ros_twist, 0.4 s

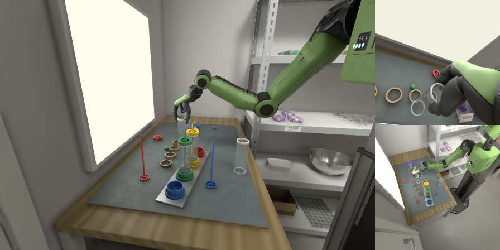R 588 -336 170, 0 -1 -100, 84 -55 0, 38, tips 15 20 124, 24 72 125, 6 73 125, -10 42 56. Base. Camera 524 449 412, 4 -95 -32, -100 -5 0

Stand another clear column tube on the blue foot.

twist: {linear: {x: 0.001, y: 0.002, z: 0.001}, angular: {x: 0.00, y: 0.00, z: 0.00}}
gripper: {position: 0.024}
thumb: {thumb_x: 0.000, thumb_y: 0.000, thumb_z: 0.000}
index: {index_x: 0.000, index_y: 0.000, index_z: 0.000}
middle: {middle_x: 0.000, middle_y: 0.000, middle_z: 0.000}
ring: {ring_x: 0.000, ring_y: 0.000, ring_z: 0.000}
cmd_vel: {linear: {x: 0.007, y: 0.001}, angular: {z: 0.520}}
